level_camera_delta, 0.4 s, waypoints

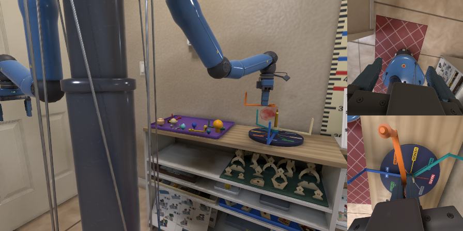R 470 153 984, -1 100 0, 26 0 97, 9. L -700 175 825, -3 100 2, 52 0 85, 94. Base. Camera 339, 0 21 98, 100 1 0

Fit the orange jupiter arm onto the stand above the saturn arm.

R528499488499451500491 B500500500
